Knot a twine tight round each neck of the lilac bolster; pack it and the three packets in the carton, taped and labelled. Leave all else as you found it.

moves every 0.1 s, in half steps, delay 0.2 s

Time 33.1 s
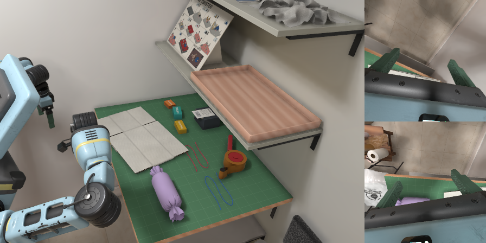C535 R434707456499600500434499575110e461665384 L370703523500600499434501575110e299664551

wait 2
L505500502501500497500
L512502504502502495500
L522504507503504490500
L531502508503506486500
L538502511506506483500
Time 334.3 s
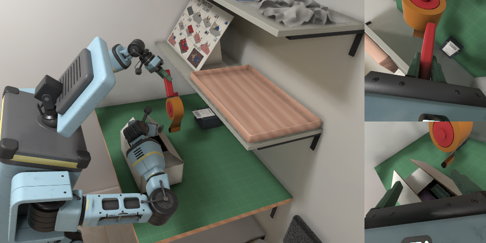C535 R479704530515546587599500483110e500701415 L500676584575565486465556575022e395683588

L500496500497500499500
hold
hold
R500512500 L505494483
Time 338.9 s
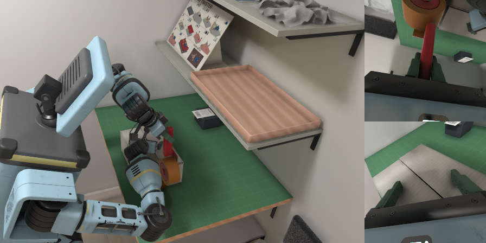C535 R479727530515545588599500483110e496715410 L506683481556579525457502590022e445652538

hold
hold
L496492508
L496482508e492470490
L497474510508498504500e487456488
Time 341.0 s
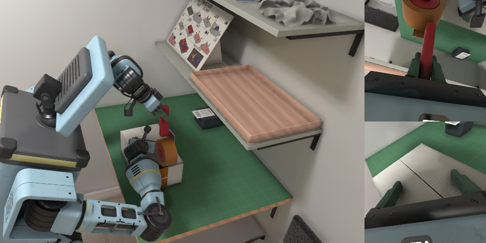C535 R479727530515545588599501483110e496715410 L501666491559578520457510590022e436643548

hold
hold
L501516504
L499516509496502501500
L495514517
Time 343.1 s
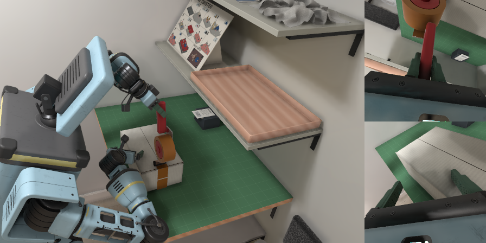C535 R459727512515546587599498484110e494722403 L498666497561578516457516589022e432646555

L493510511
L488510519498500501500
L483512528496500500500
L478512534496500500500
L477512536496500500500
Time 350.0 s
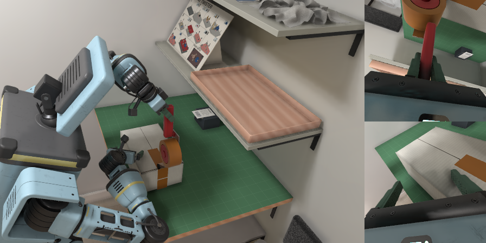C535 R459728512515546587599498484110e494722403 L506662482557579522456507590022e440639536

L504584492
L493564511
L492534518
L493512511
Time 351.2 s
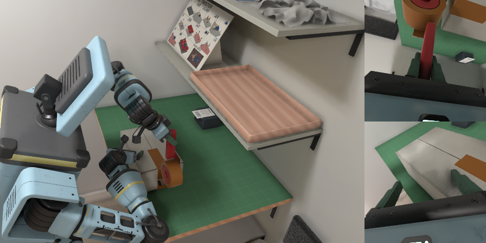C535 R459728512515546587599498484110e494722403 L509683477555579526456501590022e445647533

L489498521
L491498516
L494500513
L495500510
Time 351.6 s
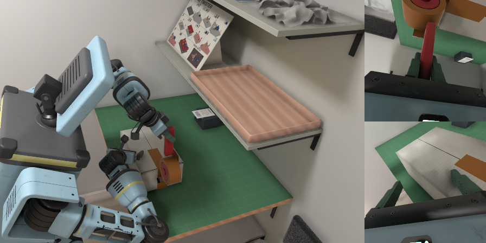C535 R459728511515546587599498484110e494722403 L507683482556579525457503590022e443648538

L496498508508498504500
L498490505
L498480505
L498470505
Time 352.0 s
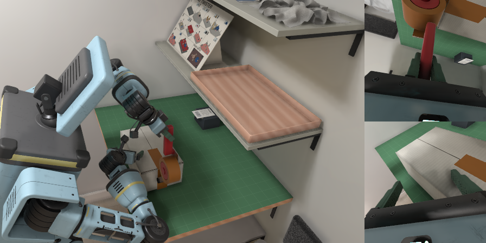C535 R459728511515546587599498484110e494722403 L506683483557579523456505590022e442648540

L498466507
L498462507
L498460507
L498462505
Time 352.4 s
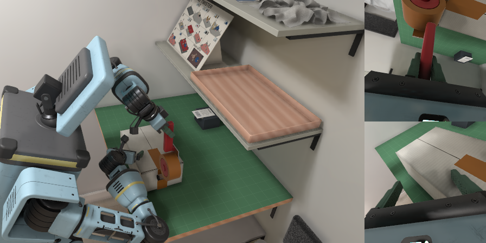C535 R459728511515546587599498484110e494722403 L506678483556579523456504590022e442645539

L496462506
L494462513507500502500
L491468521503500501500
L486478526497500499500
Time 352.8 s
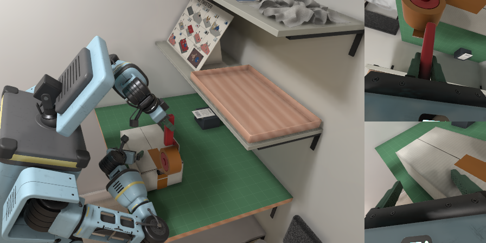C535 R459728511515546587599498484110e494722403 L506669483556579524456504590022e440642537

L486488531492500495500
L488502530490500495500
L488512526492500496500
L492512514494500496500
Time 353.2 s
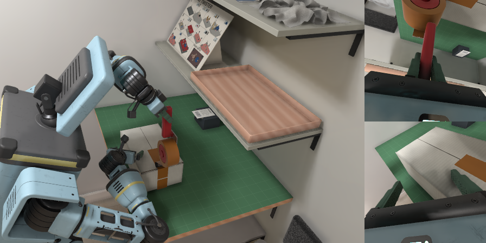C535 R459728512515546587599498484110e494722403 L503665488557579523456505590022e437640542

L496510506495500498500
hold
hold
L501510504
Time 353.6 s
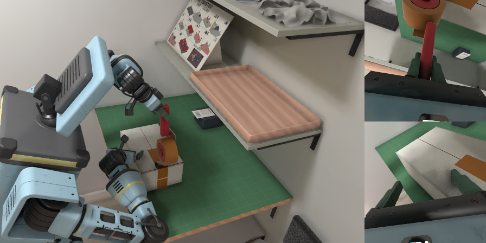C535 R459728512515546587599498484110e494722403 L501666492559578520457510590022e435643548

L497510510496500501500
L494510517496500500500
L490510525496500500500
L491510522
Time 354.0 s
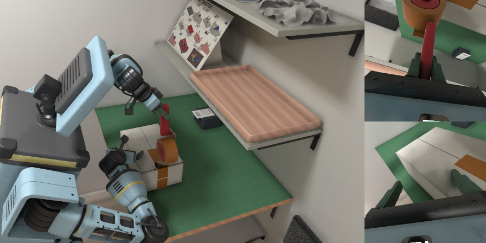C535 R459728511515546587599498484110e494722403 L501666493560578519457512589022e434643550

L495510517501500502500
L499510509
hold
L501510502
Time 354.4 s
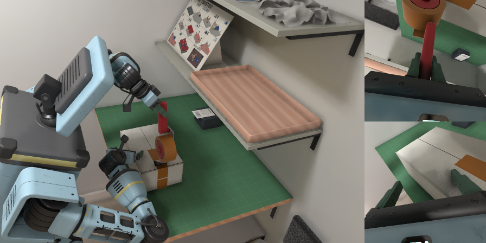C535 R459728512515546587599498484110e494722403 L499666497561578516457515589022e431645555

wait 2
L498510507501500502500
L496510512499500503500
L491512522498500501500
L488512530496500500500
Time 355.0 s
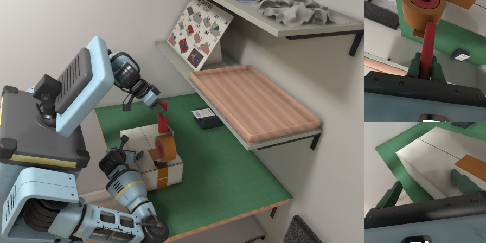C535 R459728511515546587599498484110e494722403 L499666498561578516457516589022e431645556

L486512537496500500500
L485512540496500500500
L482514543494500500500
L479514546491500499500
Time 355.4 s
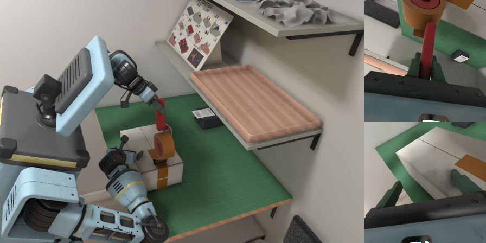C535 R459728511515546587599498484110e494722403 L496666503563577512457522588022e427648562

L478516549490500497500
L478516551490500497500
L478516551493500498500
L478516551493500498500
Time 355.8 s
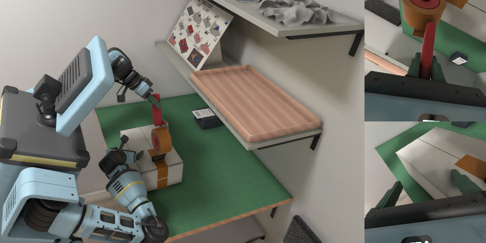C535 R459728511515546587599498484110e494722403 L491667513566575505459531585022e418653572

L477518553490500497500e437526538
L476520556490500497500
L473522559490500497500
L474524561490500497500
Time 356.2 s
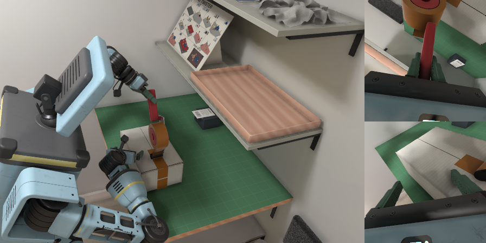C535 R459728511515546587599498484110e494722403 L486669523570572497460542582022e405660581

L474524561490500497500
L474524561493500498500
L473524559493500498500
L474526561491500499500
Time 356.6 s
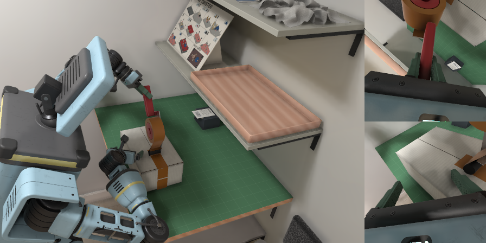C535 R459728511515546587599498484110e494722403 L480672536574567489463553576022e388669588

L472524562490500497500
L472524562492500496500
L474522561492500496500
L475520560492500496500
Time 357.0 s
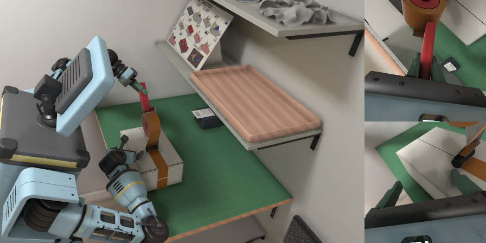C535 R459728511515546587599498484110e494722403 L474675548577561482466563570022e370675590

L474518561493498498500
L474516561495498498500
L473516559496500500500
L474514561496500500500
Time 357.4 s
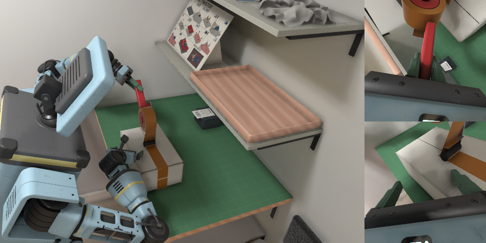C535 R459728512515546587599498484110e494722403 L468679561580556476469571563022e354678588

L474514561497498499500
L474514561497498499500
L474514561497500499500
L473514559497500499500
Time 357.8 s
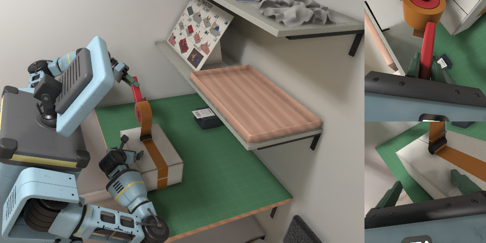C535 R459728512515546587599498484110e494722403 L462681574581552473471575559022e344677585

L473514559497498499500
L474514561497498499500
L477512558497498499500
L477512553498498501500
